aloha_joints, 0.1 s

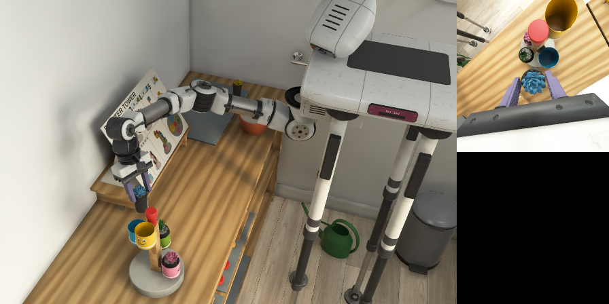R joints -11 105 -85 63 -64 98 -76, 643 457 1091, -23 11 -97, 43 90 0, 50. Torso joints 653. Base. Camera 129 1384 2164, 19 -73 -66, -96 -29 4
[-0.189, 1.834, -1.480, 1.103, -1.120, 1.708, -1.335, 0.45, 0.653, 0.000, 0.000, 0.000]

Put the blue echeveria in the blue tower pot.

[-0.293, 1.829, -1.501, 0.982, -1.137, 1.716, -1.356, 0.40, 0.653, 0.000, 0.000, 0.000]
